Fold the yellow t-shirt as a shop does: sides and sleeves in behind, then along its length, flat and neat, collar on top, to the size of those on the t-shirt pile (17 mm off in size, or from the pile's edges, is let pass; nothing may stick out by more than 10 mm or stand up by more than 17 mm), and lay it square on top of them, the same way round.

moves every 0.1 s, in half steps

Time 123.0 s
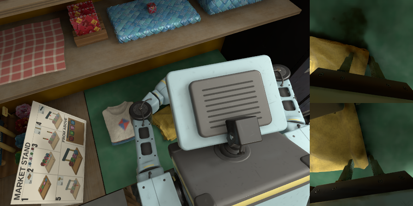C559 R544743365487599491582516555045e627675383 L526743392487599491582515555045e479681342

R500506500 L500506500
hold
L500502500
L500502500
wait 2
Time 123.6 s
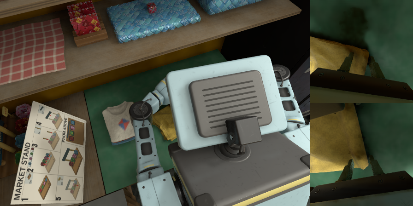C559 R544744365487599491582516555045e627676383 L526743392487599491582516555045e479681342

R500504500 L500504500
R500506500 L500506500
L500506500
hold
hold
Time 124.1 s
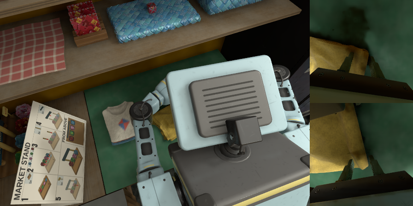C559 R544745365487599491582516555045e627676383 L526744392487599491582516555045e479681342

hold
R500506500
R500508500
hold
hold
R500508500500500500491 L500502500500500500491
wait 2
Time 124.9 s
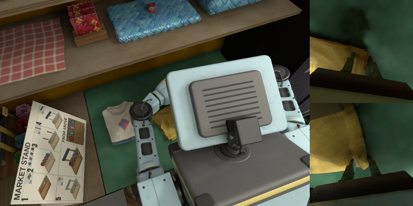C559 R544745365487599491582516555036e627676383 L526744392487599491582516555036e479681342

hold
hold
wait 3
R502506500500500498490 L500504502500500498490
hold
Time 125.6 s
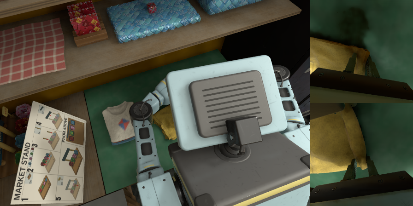C559 R544745365487599491582516555027e627676383 L526744392487599491582516555027e479681342

hold
L502504502500500500500
hold
hold
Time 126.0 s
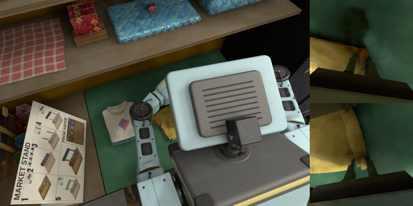C559 R544745365486599491582516555027e627676383 L526744392487599491582516555027e479681342

R502508500500500498490 L500504500500500500490
R502508500500500498490
hold
hold
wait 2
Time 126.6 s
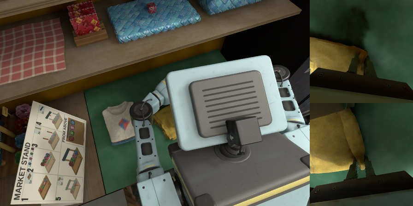C559 R544745365486599492582516555018e627676383 L526744392487599491582516555018e479681342

R502508500498500498496 L502504502500500498496
hold
R502510500500500500496 L500506502500500500496
hold
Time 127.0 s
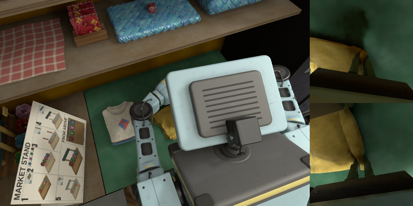C559 R544744365486599491582516555015e627676383 L526744392487599491582516555014e479681342

R500510500500500498496 L500506500500500500496
hold
L500506502500500498497
hold
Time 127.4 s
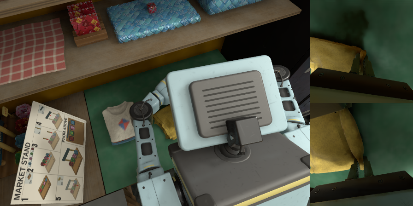C559 R544744365487599492582516555013e627676383 L526743392487599491582516555010e479681342

R500510500498500500496
hold
L500508500500500500497
L500506500500500500506
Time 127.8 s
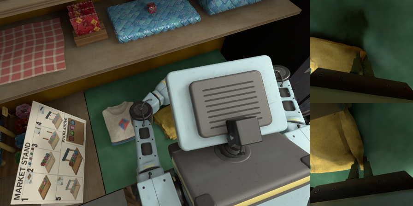C559 R544744365487599491582516555012e627676383 L526743392487599491582516555009e479681342

R500510500500500500497 L500508502500500500506
hold
R500510500500500498497
hold
